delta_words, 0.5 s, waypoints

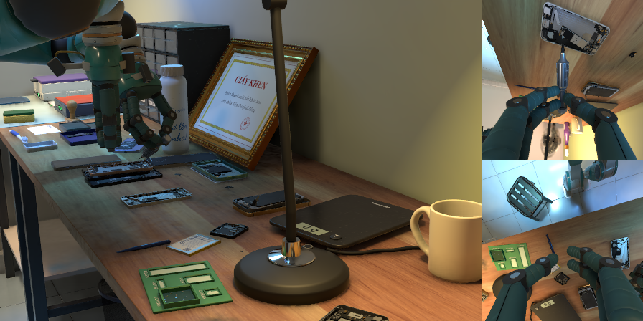R -211 219 1019, 0 100 0, -24 0 97, 12, tips 0 -15 146, 12 14 146, -12 14 147. L -158 259 1200, 34 84 -41, 76 1 65, 2, tips 0 9 145, 12 -12 146, -12 -9 147. Base. Camera 391, -1 25 97, 100 2 0

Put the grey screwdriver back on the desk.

R right 0 open 1t500500500i500501500m500500500 L right 45 down 33 near 43 tipaway 12 ccw 12 tipleft 13 close 2t500490495i500509497m500508497
